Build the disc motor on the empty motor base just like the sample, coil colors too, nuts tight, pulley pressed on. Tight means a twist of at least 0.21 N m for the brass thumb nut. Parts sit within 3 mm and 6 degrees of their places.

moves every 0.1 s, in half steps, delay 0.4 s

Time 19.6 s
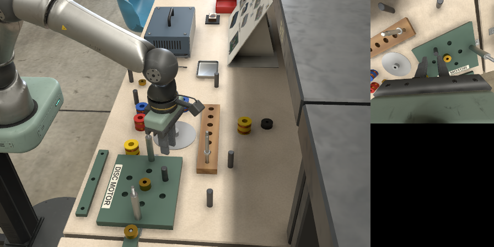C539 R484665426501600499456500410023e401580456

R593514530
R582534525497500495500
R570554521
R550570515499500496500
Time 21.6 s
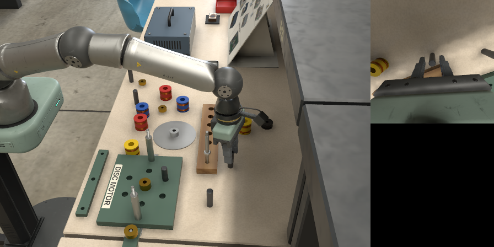C539 R523689438508600496456500410034e432614461

hold
hold
hold
hold
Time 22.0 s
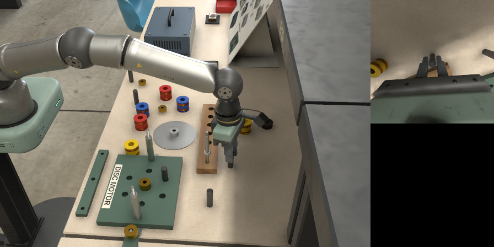C539 R523689438508600496456500410015e432614461

R498480497
R493462493
R479454474500504500500
R463460452500506500500
R448472431500508500500
R435488423500510500500
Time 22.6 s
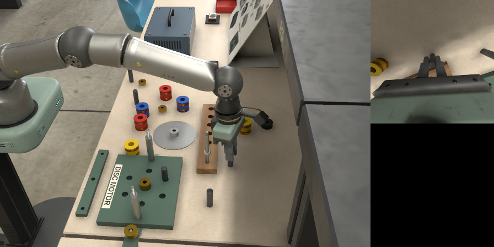C539 R523686438508600496456500410015e432614461

R423498427500510500500
R414498439500510500500
R406498454501510502500
R401500465501510502500e432442480
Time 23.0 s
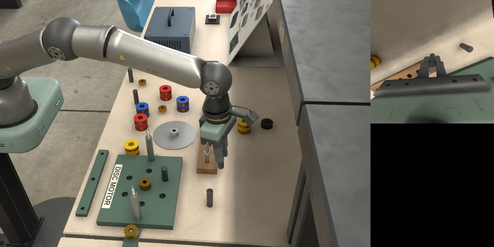C539 R514679426508600496452500412015e425606457

R404504476500508500500
R414508483500506500500
R441514490500504503500
R469518495
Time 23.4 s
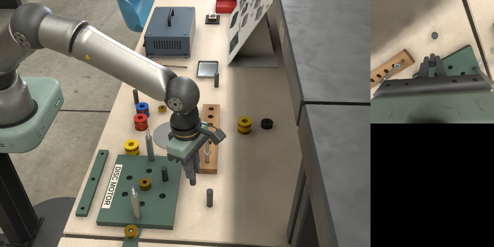C539 R494679414508600495445500416015e412594451

R488514497500502500500
R494504499
hold
hold
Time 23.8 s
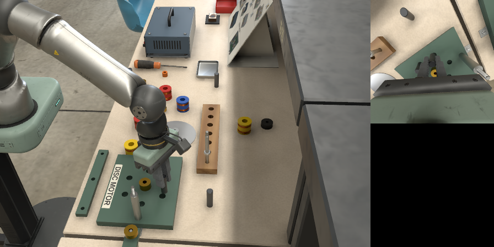C539 R478682410507600495442500419015e401585449

hold
R502504499
R502510499
R500510500
R501508502
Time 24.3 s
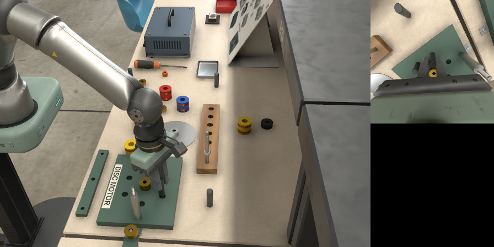C539 R477683410507600495441500419015e400584449

R500508500
R500510500
R500510500
R500508500
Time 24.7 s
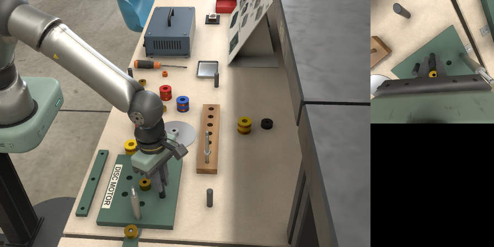C539 R477684410507600495441500419015e400585449

R500506500
R500506500
R500504500
hold
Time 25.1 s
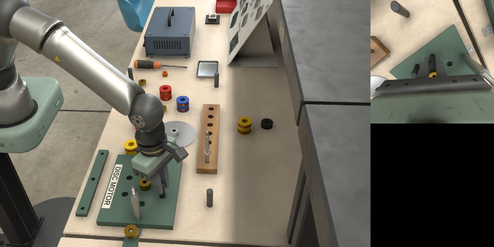C539 R477687410507600495441500419015e401586448

hold
R500502500500500500510
R500502500500500500508
hold
R500500500
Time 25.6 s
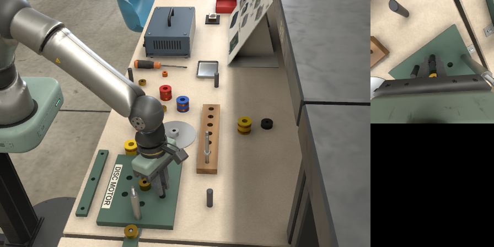C539 R477688410508600495441500419015e401586448

R500490500
R500472500
R501454502
R502444506
